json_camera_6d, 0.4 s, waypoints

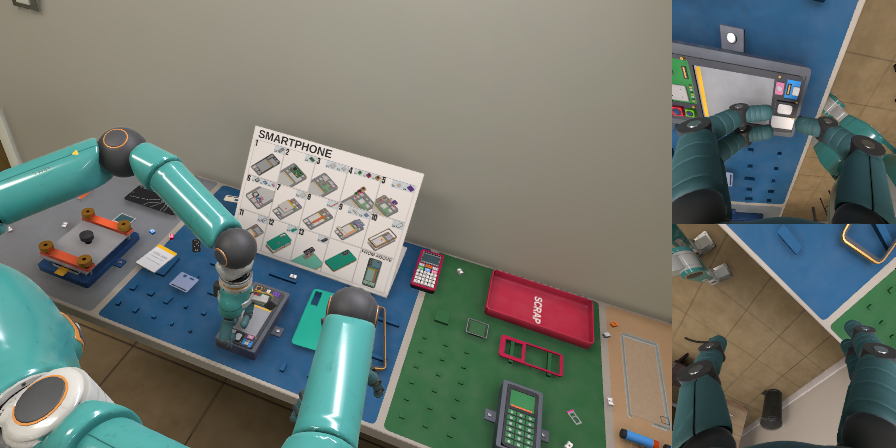R 2 298 844, -9 75 66, 91 -21 36, 126, tips 0 -75 145, 12 73 146, -12 74 147. L -204 220 1009, -13 76 64, -23 60 -76, 21, tips 0 20 129, 12 -18 130, -12 -18 130. Base. Camera 881, 9 -76 -65
{"right": {"position": [0.002, 0.298, 0.844], "rotation": [-0.411, -0.628, 0.661, 0.907, -0.213, 0.363], "gripper": 0.126, "thumb": [0.000, -0.075, 0.145], "index": [0.012, 0.073, 0.146], "middle": [-0.012, 0.074, 0.147]}, "left": {"position": [-0.204, 0.220, 1.009], "rotation": [0.963, 0.251, -0.095, -0.232, 0.603, -0.763], "gripper": 0.021, "thumb": [0.000, 0.020, 0.129], "index": [0.012, -0.018, 0.130], "middle": [-0.012, -0.018, 0.130]}, "base": [0.000, 0.000, 0.000]}

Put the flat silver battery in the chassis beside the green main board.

{"right": {"position": [-0.008, 0.291, 0.851], "rotation": [-0.458, -0.616, 0.641, 0.884, -0.245, 0.397], "gripper": 0.104, "thumb": [0.000, -0.061, 0.146], "index": [0.012, 0.059, 0.147], "middle": [-0.012, 0.059, 0.147]}, "left": {"position": [-0.212, 0.179, 0.993], "rotation": [0.963, 0.251, -0.095, -0.232, 0.603, -0.763], "gripper": 0.021, "thumb": [0.000, 0.020, 0.129], "index": [0.012, -0.019, 0.130], "middle": [-0.012, -0.018, 0.130]}, "base": [0.000, 0.000, 0.000]}
